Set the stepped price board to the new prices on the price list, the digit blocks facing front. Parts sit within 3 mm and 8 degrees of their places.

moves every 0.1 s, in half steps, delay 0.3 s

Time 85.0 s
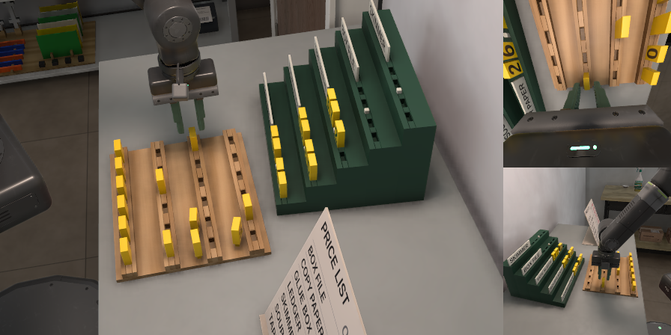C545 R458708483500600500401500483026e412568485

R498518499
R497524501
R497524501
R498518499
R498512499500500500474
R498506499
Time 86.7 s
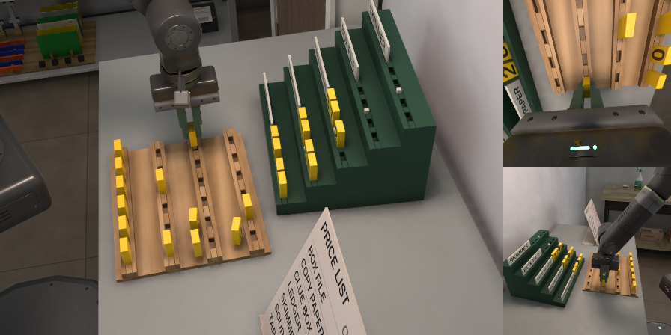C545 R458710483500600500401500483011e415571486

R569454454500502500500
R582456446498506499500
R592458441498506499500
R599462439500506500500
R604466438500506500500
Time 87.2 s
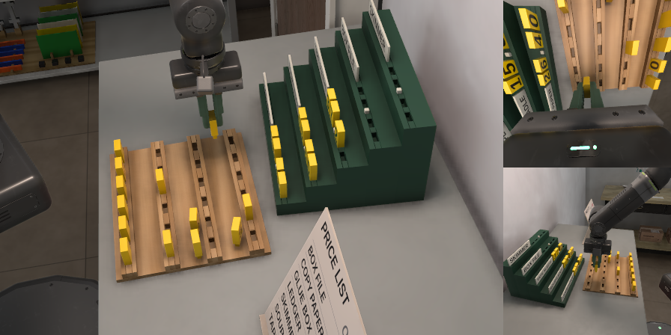C545 R472697474500600500401500484011e412567479

R605470441499506497500
R603474446499506497500
R598478453
R588486466500502500500
R575494479
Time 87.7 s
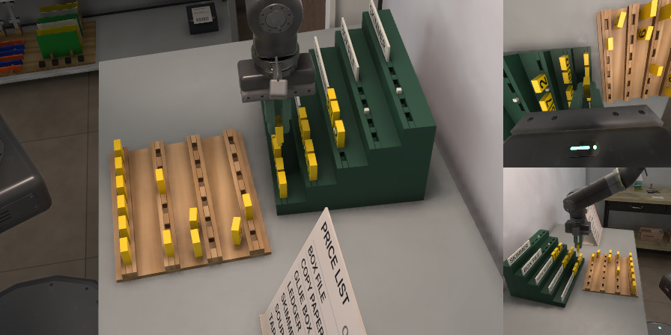C545 R500688458500600500400500490011e424575471

R555500493499502497500
R535506502
R517512506
R503516503
R497510501
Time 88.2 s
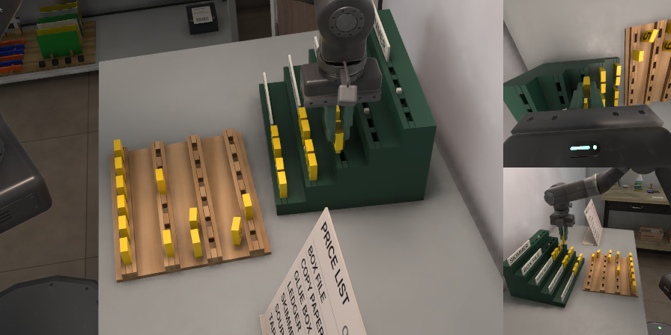C545 R521687451500600500400500492011e438588467

hold
hold
R497502501
R497510501
R497516501
R496518501
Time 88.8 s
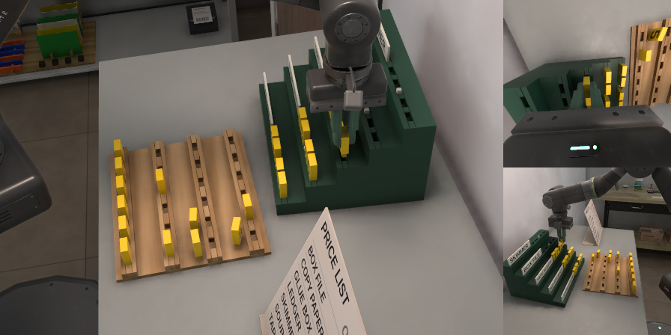C545 R523689451500600500400500492011e440591467

R496516501
R498514499500500500515
hold
hold
hold
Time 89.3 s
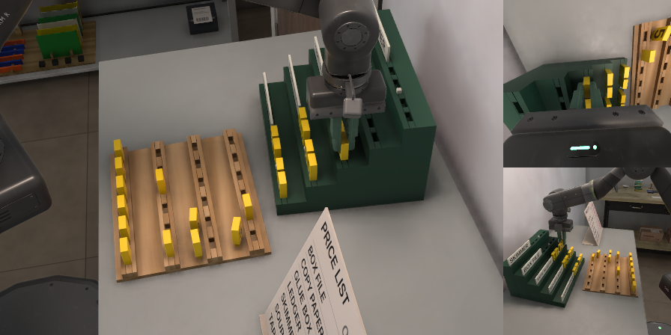C545 R523693452500600500400500492011e441592467

R497502501
hold
R496496501
hold
hold
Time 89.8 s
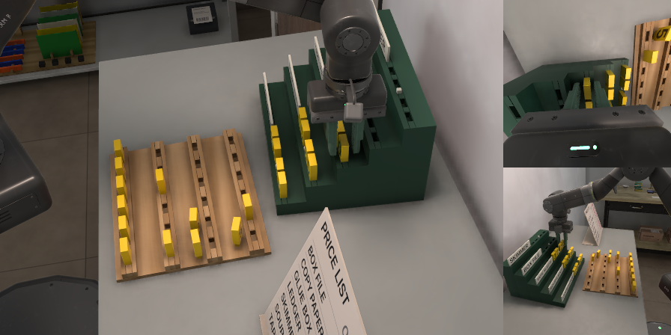C545 R523695451500600500400500492026e442593467

hold
R497484501
R496468501
R492462499
R484464497
R465472492
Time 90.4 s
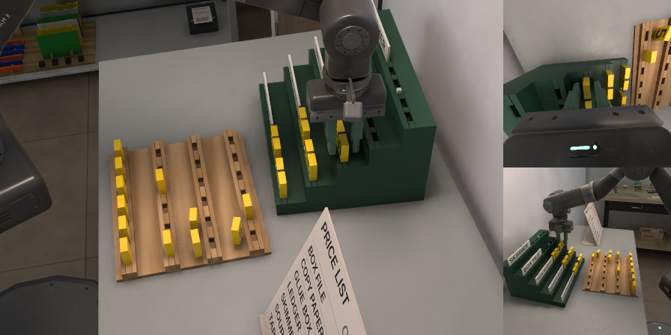C545 R523693452500600500400500492026e441593467

R444484485500498500500
R424502481500496500500
R415520477500494500500
R409534475500492500500
R409546475500492500500
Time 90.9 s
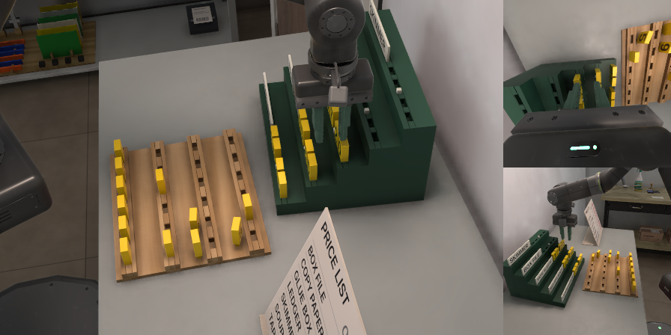C545 R515686450500600500400500492026e434585466

R415552477500494500500
R424556481500494500500
R442550484
R459544490499498502500
R478532497499498502500
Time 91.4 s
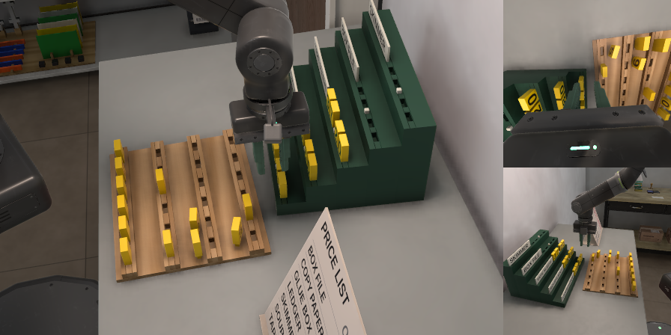C545 R492697443500600500401500485026e425576463

R492518499
hold
R497500501
hold
hold
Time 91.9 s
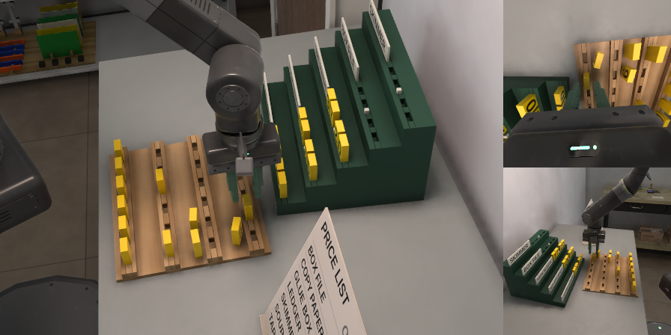C545 R483707440500600500401500483026e427578461

R498508499
R498518499500498500500
R498522499
R497522501
R497520501
R497512501501500498474
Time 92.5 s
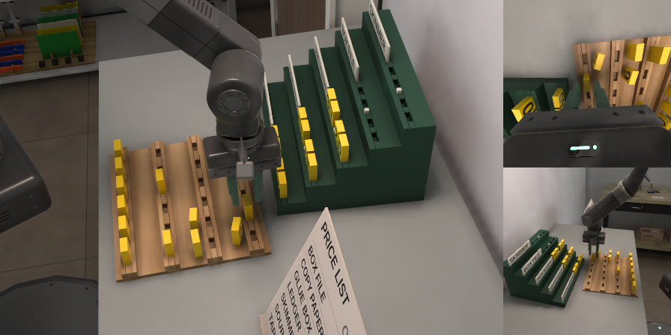C545 R483710440499600500402499482026e428579461

R498504499
hold
R497498501
hold
hold
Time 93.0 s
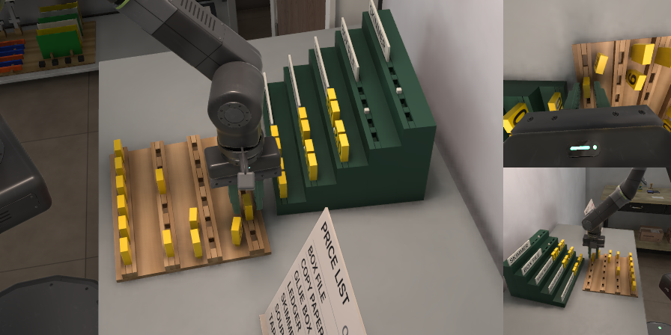C545 R483714440500600500402500482026e431581461

R498496499
R498484499
R497470501
R501456504
R506448508
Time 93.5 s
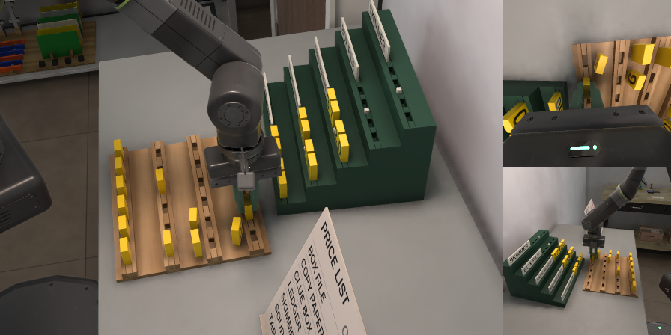C545 R483714440500600500402500482011e431581461

R521440520
R535436533
R550434545500502500500
R560436552500506500500
R572438562500506500500
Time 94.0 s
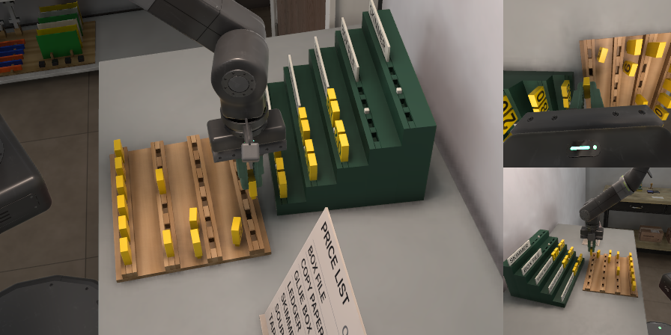C545 R487700443500600500402500482011e425576463

R579440567500506500500
R582448570500508500500
R582454570500508500500
R581464568501506498500
R575474564501504498500
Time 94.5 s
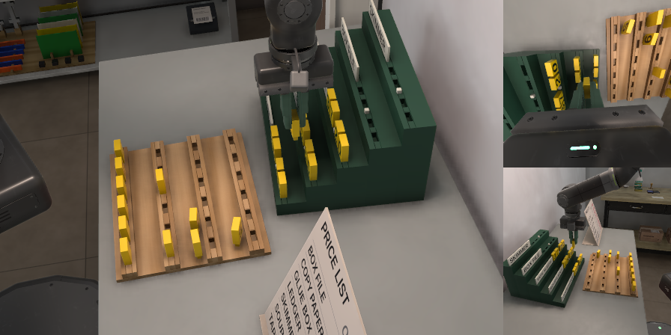C545 R506683459500600500401500487011e426577470

R568486555
R558494547500502500500
R543504536
R528510524
R511514510
